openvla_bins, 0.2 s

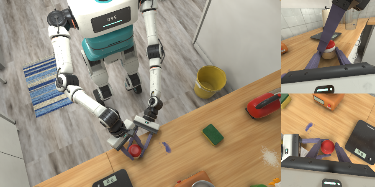R -21 272 966, 40 68 62, -63 69 -35, 61. L -27 285 1006, -39 90 -16, -91 -37 17, 61. Camera 1047, 1 -45 -90

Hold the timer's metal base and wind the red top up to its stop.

127 129 128 128 148 167 101 128 128 128 128 128 128 102
